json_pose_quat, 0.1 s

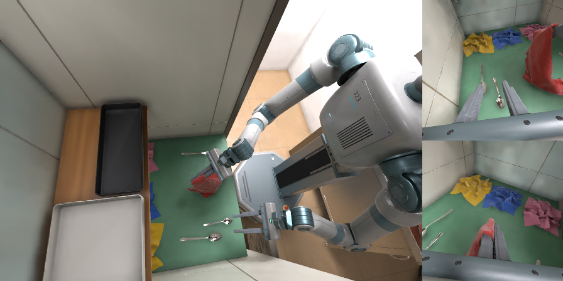R 637 62 949, 73 25 -64, 33 -94 0, 2. L 481 258 943, 77 -6 -64, -7 -100 0, 47. Base. Camera 696 257 1850, -16 -38 -91, -98 13 12
{"right": {"position": [0.637, 0.062, 0.949], "rotation": [0.069, -0.892, -0.154, -0.419], "gripper": 0.002}, "left": {"position": [0.481, 0.258, 0.943], "rotation": [0.017, 0.905, -0.033, 0.424], "gripper": 0.047}, "base": [0.000, 0.000, 0.000]}

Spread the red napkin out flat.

{"right": {"position": [0.637, 0.078, 0.935], "rotation": [0.074, -0.894, -0.173, -0.407], "gripper": 0.000}}
